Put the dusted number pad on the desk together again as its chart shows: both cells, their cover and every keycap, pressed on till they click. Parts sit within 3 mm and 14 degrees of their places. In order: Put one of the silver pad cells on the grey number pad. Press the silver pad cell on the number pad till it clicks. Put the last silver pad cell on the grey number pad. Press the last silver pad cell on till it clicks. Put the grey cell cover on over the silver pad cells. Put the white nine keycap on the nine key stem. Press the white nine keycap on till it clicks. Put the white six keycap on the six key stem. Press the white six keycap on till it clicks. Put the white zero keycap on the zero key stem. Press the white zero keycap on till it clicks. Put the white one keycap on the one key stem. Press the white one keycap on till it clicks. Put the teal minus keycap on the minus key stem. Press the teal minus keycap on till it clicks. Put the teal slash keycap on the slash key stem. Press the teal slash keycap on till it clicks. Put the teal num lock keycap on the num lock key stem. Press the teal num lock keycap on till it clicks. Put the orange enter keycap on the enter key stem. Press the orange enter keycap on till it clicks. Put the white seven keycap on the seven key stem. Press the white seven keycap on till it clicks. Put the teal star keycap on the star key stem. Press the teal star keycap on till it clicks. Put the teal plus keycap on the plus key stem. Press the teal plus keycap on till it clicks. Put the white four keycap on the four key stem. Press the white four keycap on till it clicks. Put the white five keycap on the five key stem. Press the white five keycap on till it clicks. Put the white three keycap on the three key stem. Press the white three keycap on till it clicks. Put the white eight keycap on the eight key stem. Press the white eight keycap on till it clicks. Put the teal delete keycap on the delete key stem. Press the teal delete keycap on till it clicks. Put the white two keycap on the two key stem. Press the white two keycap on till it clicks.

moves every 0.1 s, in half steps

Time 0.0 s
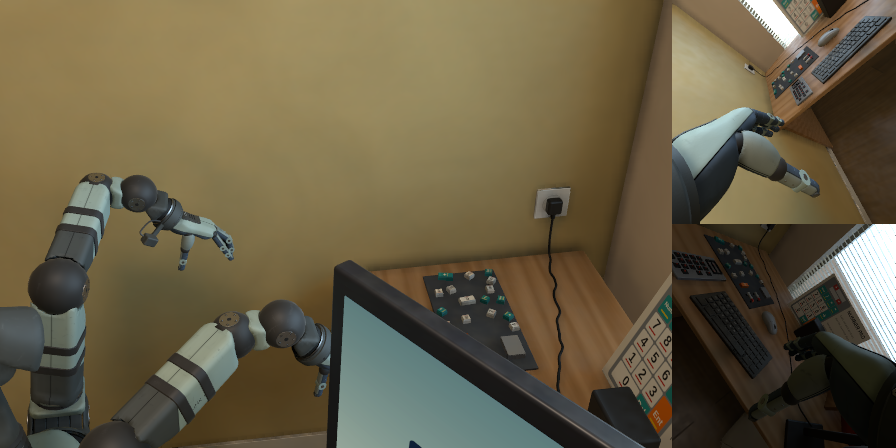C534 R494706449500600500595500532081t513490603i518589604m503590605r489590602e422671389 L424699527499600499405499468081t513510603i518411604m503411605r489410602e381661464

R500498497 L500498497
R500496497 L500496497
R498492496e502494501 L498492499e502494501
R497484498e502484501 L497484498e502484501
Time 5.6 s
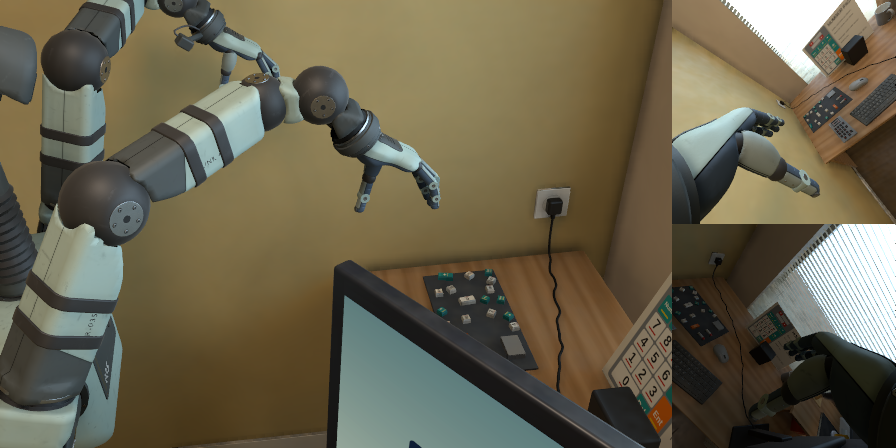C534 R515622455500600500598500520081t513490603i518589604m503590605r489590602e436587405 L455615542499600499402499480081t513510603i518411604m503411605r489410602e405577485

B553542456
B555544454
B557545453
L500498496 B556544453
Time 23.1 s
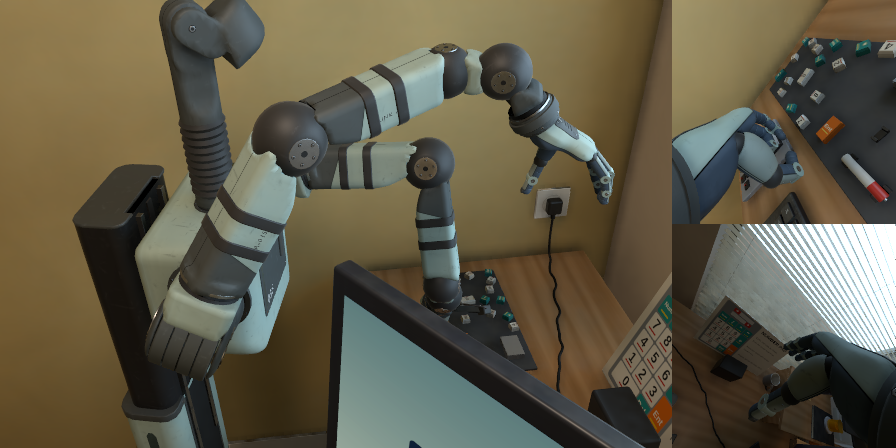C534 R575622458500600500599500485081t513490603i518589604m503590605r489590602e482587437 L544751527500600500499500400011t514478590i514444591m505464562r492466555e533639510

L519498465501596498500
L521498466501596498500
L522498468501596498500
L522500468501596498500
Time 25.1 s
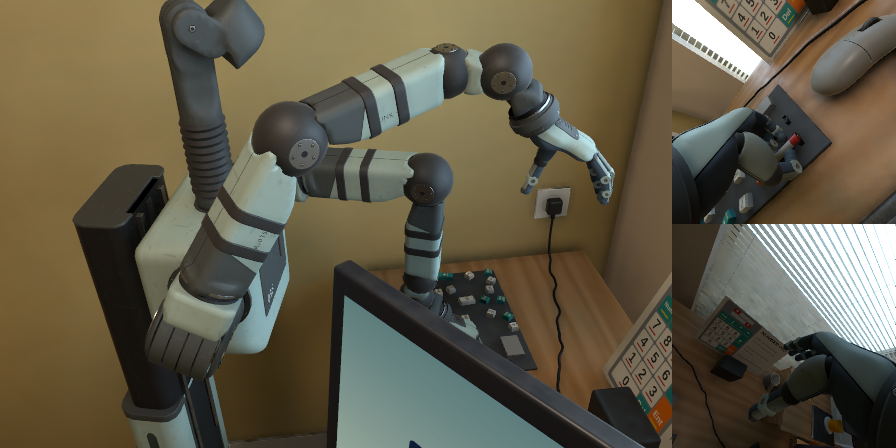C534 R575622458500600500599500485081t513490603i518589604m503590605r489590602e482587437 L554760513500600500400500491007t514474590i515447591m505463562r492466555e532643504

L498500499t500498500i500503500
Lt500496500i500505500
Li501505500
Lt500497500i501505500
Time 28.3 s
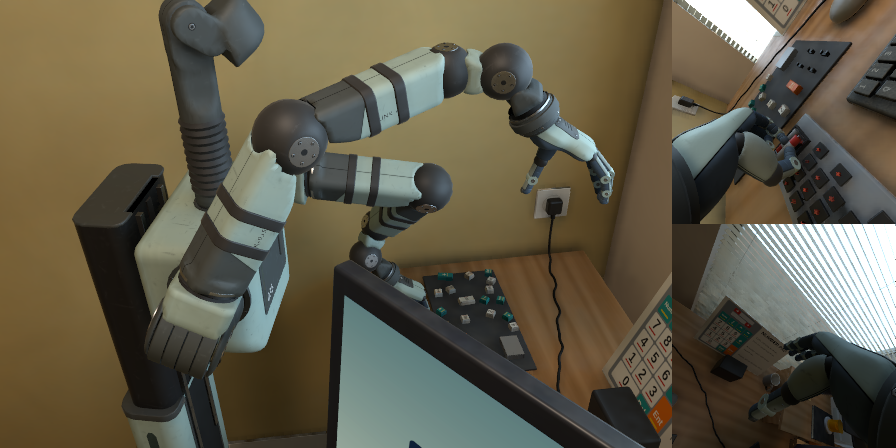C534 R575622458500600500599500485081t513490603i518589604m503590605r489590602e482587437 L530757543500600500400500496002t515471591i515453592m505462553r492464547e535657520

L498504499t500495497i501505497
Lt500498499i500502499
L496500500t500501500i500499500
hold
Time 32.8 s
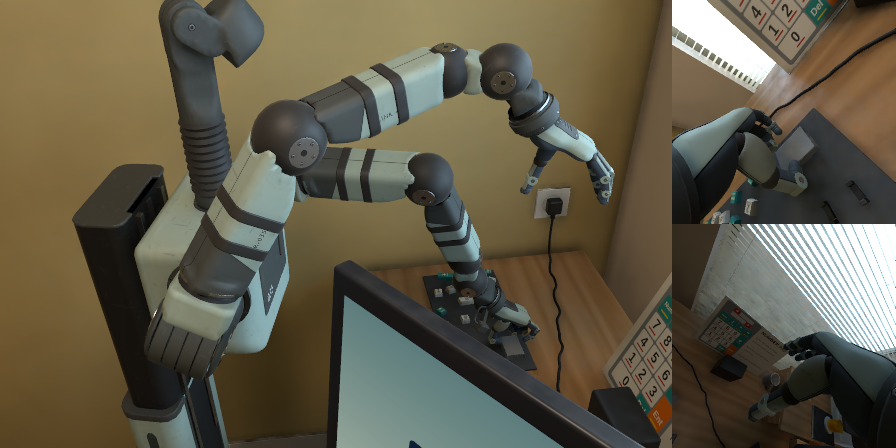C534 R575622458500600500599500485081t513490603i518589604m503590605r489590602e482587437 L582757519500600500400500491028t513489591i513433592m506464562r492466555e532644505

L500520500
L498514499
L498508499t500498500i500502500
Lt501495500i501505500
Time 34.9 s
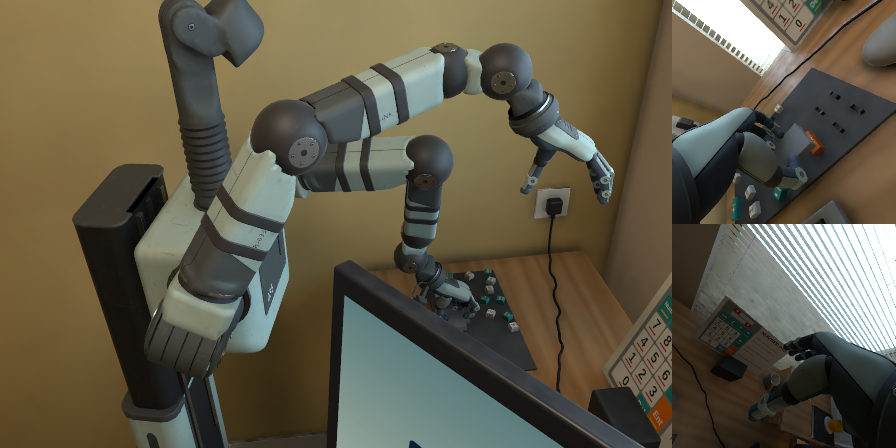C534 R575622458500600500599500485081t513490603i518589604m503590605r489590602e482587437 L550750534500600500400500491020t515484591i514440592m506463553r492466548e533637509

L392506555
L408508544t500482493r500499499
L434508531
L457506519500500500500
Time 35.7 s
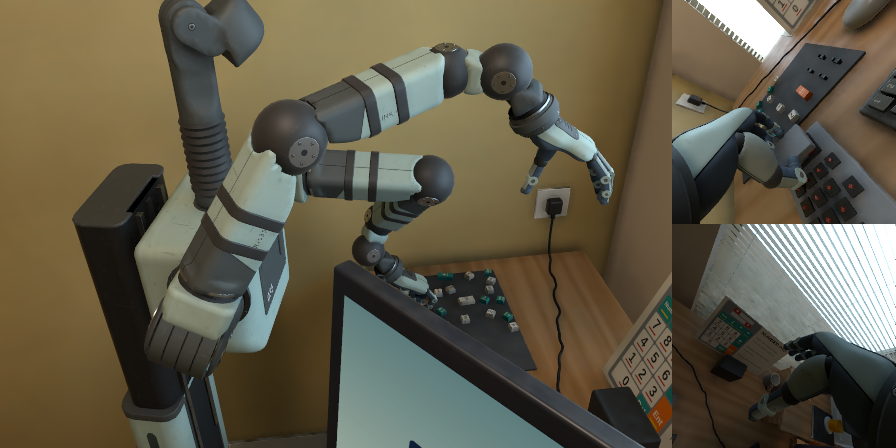C534 R575622458500600500599500485081t513490603i518589604m503590605r489590602e482587437 L532752543500600500400500491020t514484591i514439592m506463553r492465547e535651517

L496500500492502498500e502522528
L493500501486506498500e502538561
L496502503
L500504500495502497500e500504533
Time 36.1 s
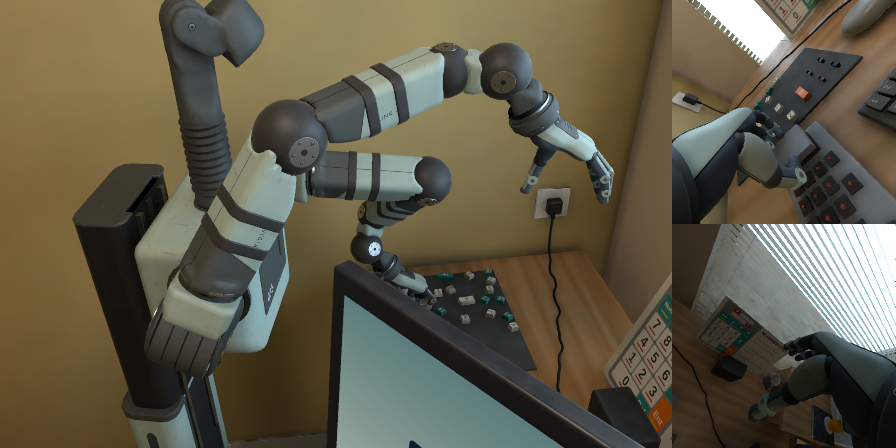C534 R575622459500600500599500485081t513490603i518589604m503590605r489590602e482587437 L531753543501600494400501494020t514484591i514439592m506463553r492465547e535656525

L497508496e500498527
L497508496e499498521
L498510499
L497508501
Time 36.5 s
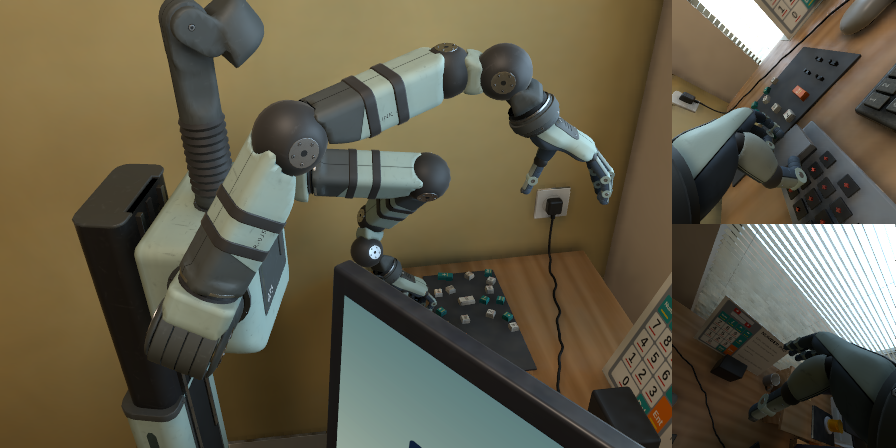C534 R575622458500600500599500485081t513490603i518589604m503590605r489590602e482587437 L531755542502600493400501493020t514484591i514439592m506463553r492465547e535656529

L496506500
L496504498
L498504499
L498504499
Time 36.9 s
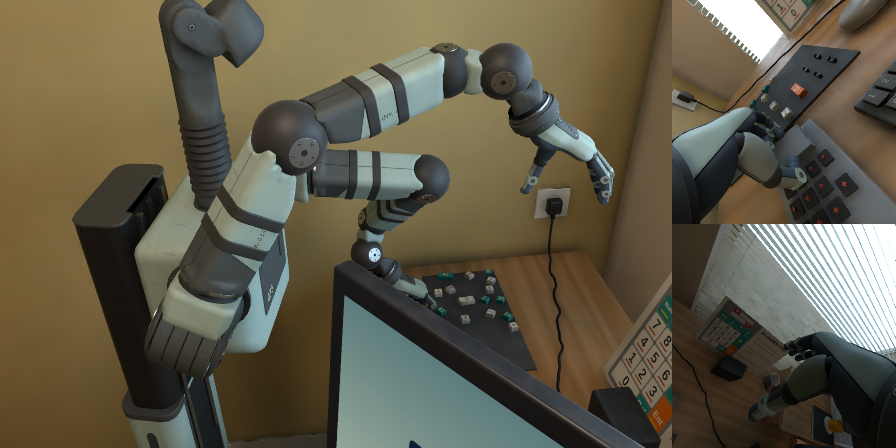C534 R575622458500600500599500485081t513490603i518589604m503590605r489590602e482587437 L531756542501600493400501493020t514484591i514439592m506463553r492465547e535657529

L496508498
L496510500
L496512500
L497518501
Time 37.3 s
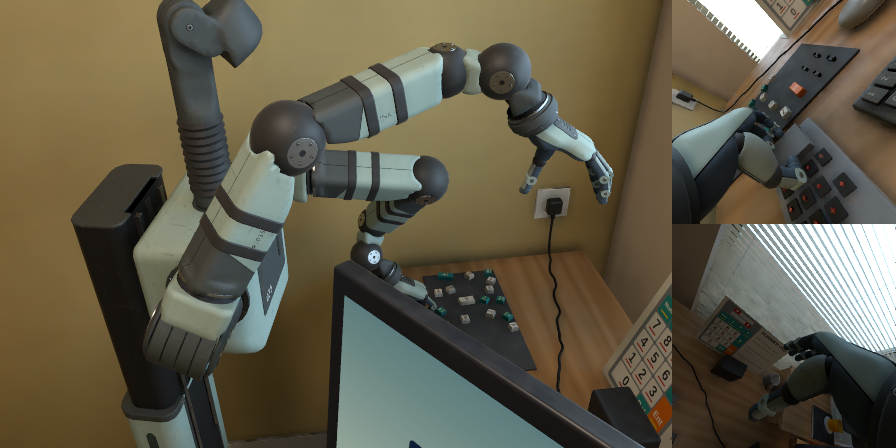C534 R574621458500600500599500485081t513490603i518589604m503590605r489590602e483587437 L531757542502600493400501493021t514484590i514439591m506463553r492465547e535658529

Lt501483495r500499499
L498514499
hold
hold
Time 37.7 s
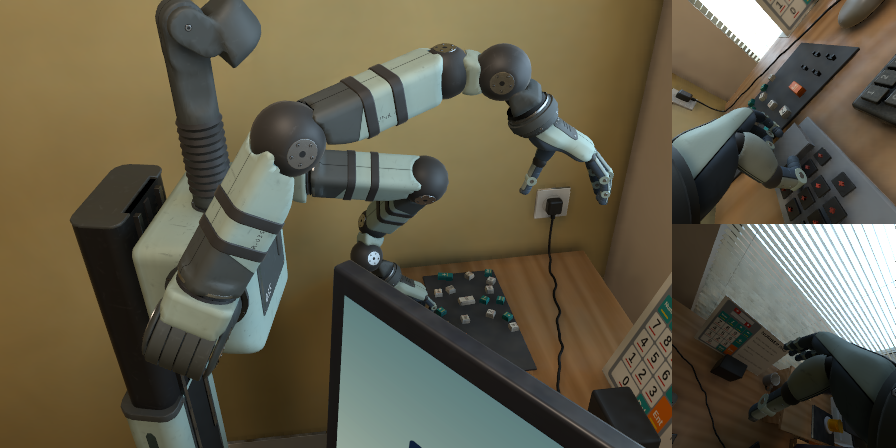C534 R574622458500600500599500485081t513490603i518589604m503590605r489590602e483587437 L531758542502600493400501493021t514484590i514439590m506463553r492464546e535658529

L498502499
L497490501t501487497i502513496
L496490500t500495499i501505499
Lt500500499i500499500
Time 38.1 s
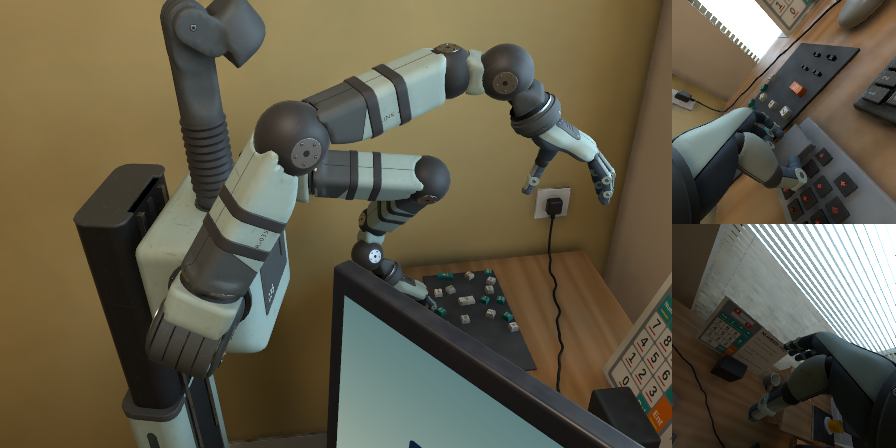C534 R575622458499600500599500485081t513490603i518589604m503590605r489590602e483587437 L531757543501600493400501493021t514484591i514439591m506463553r492464546e535658529

L496492498t500501499i500499499
Li500498499
Lt500502500i500497500m500500501r500500501
Lt498503500i499495500m500501505r500501504
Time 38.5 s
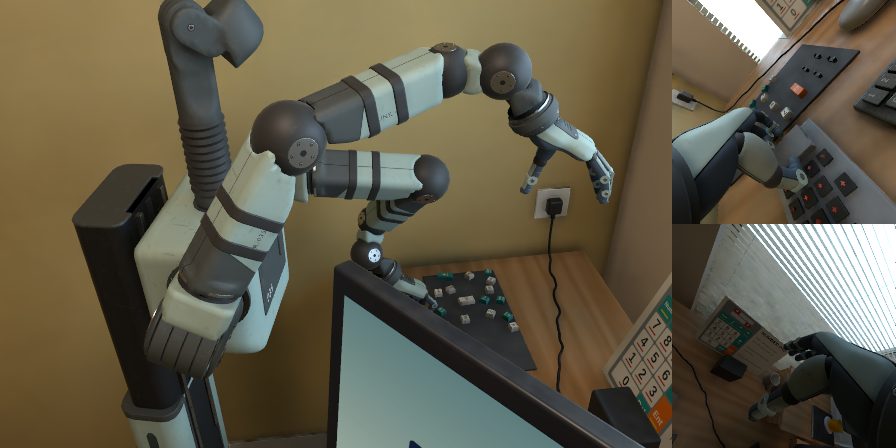C534 R575622458500600500599500485081t513490603i518589604m503590605r489590602e482587437 L531757542501600493400501493024t514486590i514437590m506463553r492464547e535657529

Lt499503500i499496501m500502506r500503505
Li499497501m500501506r500502506
Lm500500505
L496496498r500500503
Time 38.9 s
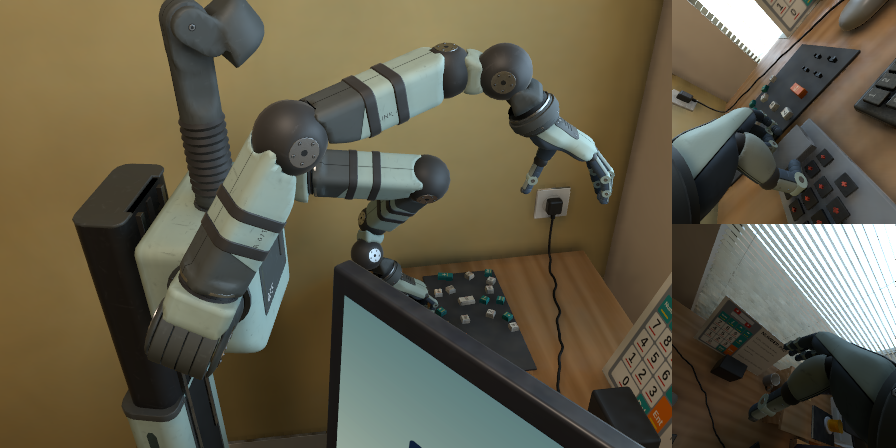C534 R575622458500600500599500485081t513490603i518589604m503590605r489590602e482587437 L531757542501600493400501493027t513488590i513433591m506464561r492466554e535657529

L496488498508500502500r500500502
L499478497514500502500t500499500i500502500
L510476503513500502500t501495500i501505500r500500501
L524480514t501492500i501508500
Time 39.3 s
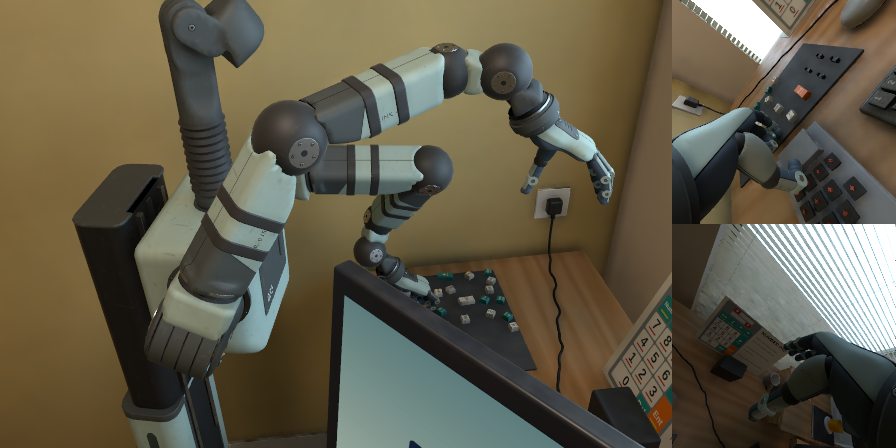C534 R575622458500600500599500485081t513490603i518589604m503590605r489590602e482587437 L533753543500600500400500493023t513486590i514436592m506464562r492466555e535650524

L547484527t501491500i501505500
L570488540i501505500e499466506
L593492551t499503500i500502499e500476509
L607496558t500499499i501507498m500500499r500500498
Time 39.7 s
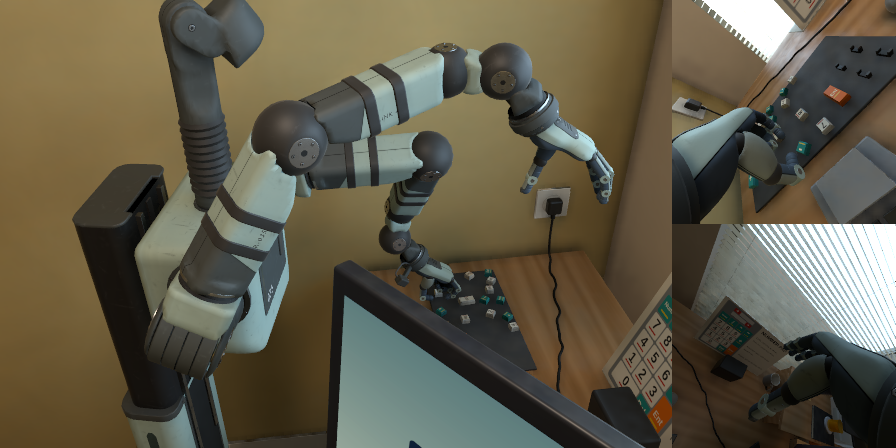C534 R575622458500600500599500485081t513490603i518589604m503590605r489590602e482587437 L549752553500600500400500493015t514481590i514442591m506464562r492466555e535644526

L616498563t500503500i500502500m500500501r500500501
L613502561t501498500r500500501
L600508555t500498500i500501500m500500501r500500501
L580512545t500492498i501507497m500500498r500500498
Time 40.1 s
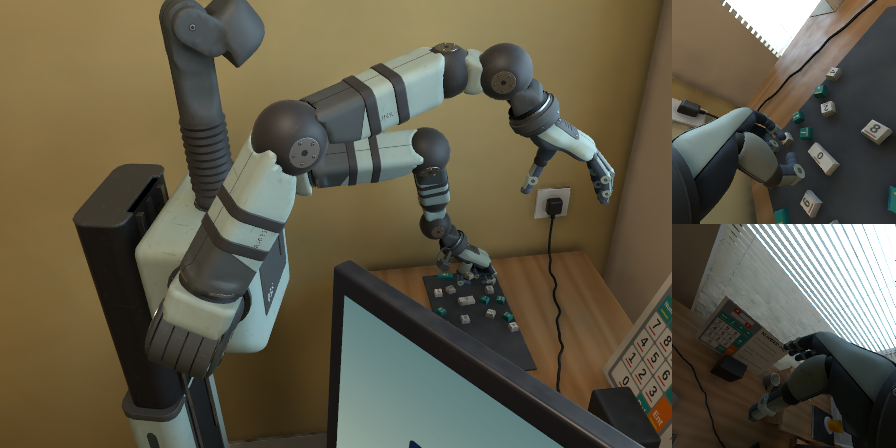C534 R575622458500600500599500485081t513490603i518589604m503590605r489590602e482587437 L572753566499600500400499493011t514479590i515445591m506464562r492466556e535645533

L556512531t500499500i500499500m500499500r500500499
L536510517t500500501
L517506506501502498500i499496502r500500501
L504502502
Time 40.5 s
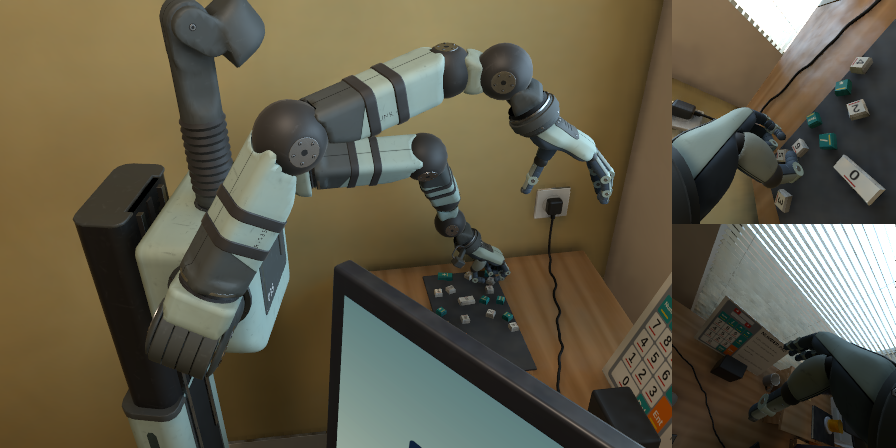C534 R575622458500600500599500485081t513490603i518589604m503590605r489590602e482587437 L578756570500600500400500494011t514477591i514444591m506463562r492466555e534650538

L498498499
hold
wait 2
L500506496
L503516493500502500500
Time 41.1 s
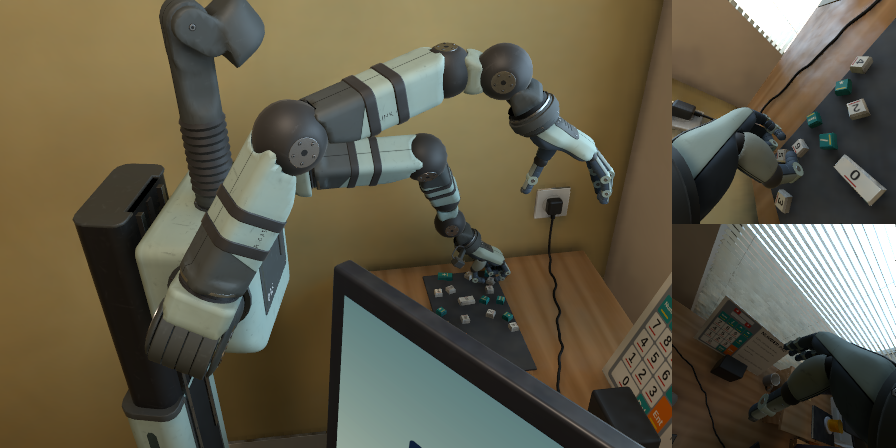C534 R575622458500600500599500485081t513490603i518589604m503590605r489590602e482587437 L579756570500600500400500494011t514477591i514444592m506463562r492466555e534651538

L501522494
L499520497
L498512499
L496508498t500498500i500502500
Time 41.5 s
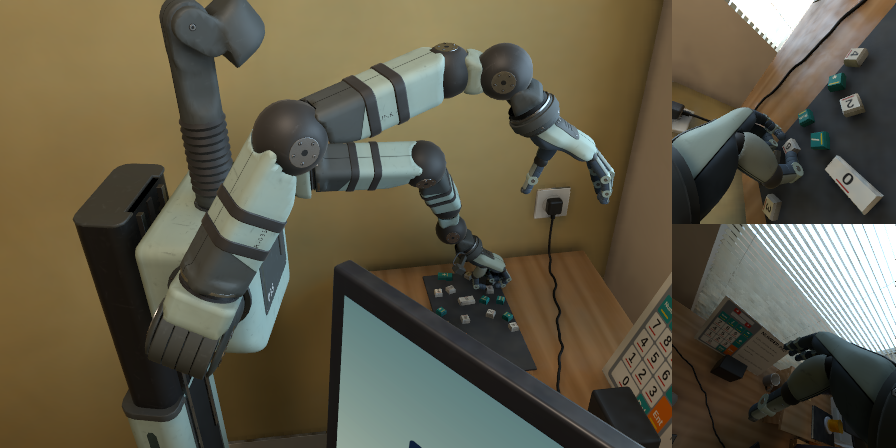C534 R575622458500600500599500485081t513490603i518589604m503590605r489590602e482587437 L579760569500600500400500495011t514477591i514444592m506463562r492466555e534655539

Lt501495500i501505500
hold
Li500505500
Lt500502499i500501499
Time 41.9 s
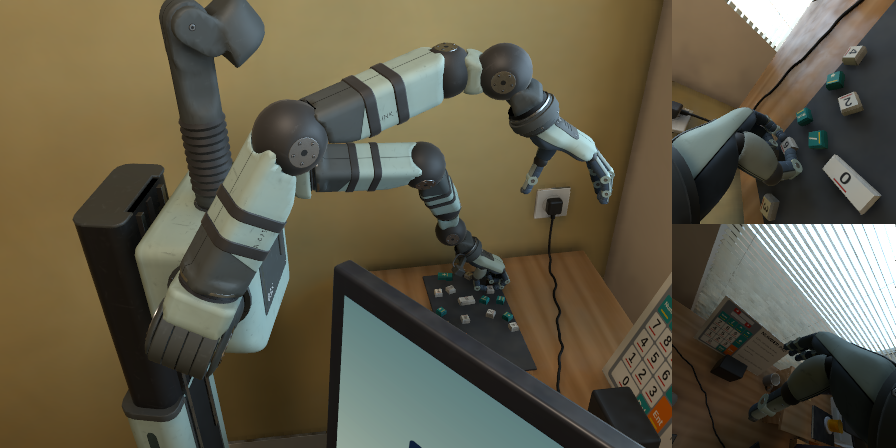C534 R575622458500600500599500485081t513490603i518589604m503590605r489590602e482587437 L579761569500600500400500495006t515474591i515448592m506463562r492466555e534655539

Lt500499498i500503498m500500499r500500499
Lt500496497i501505497m500500497r500500497
Lt501494498
L498496499t501493498i501506498m500500497r500500498
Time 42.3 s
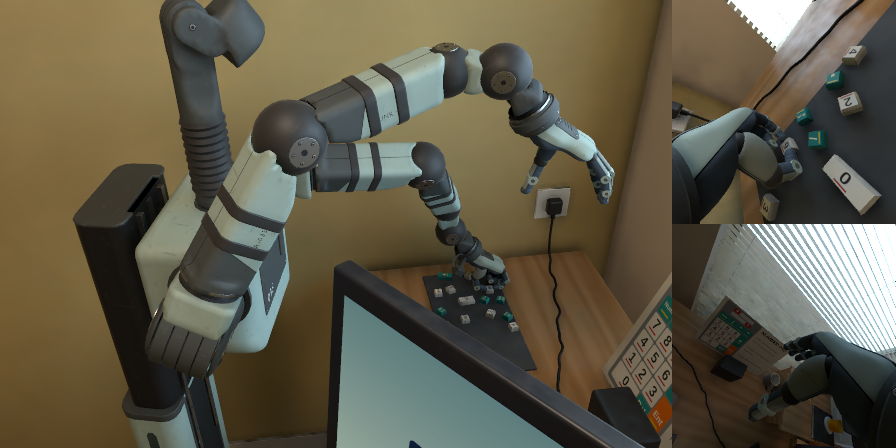C534 R575622458500600500599500485081t513490603i518589604m503590605r489590602e482587437 L579761569500600500400500495006t514475590i515449591m506463560r492466553e534655539

L498486499m500500497r500500498
L496476498r500500498
L488464492500492500500i501507497m500500497r500500498
L471458486500480500500
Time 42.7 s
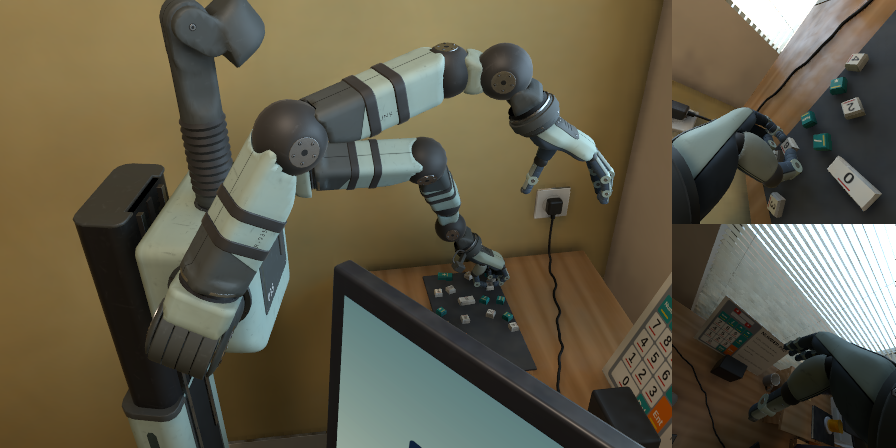C534 R575622458500600500599500485081t513490603i518589604m503590605r489590602e482587437 L578757569500600500400500493006t515474591i515449592m506463557r492466551e534651537

L449458478500460500500m500500498r500500498e504438451
L425466466500444500500t500493497m500500498
L400482454499428502500
L384494446499416502500m500499498r500499498
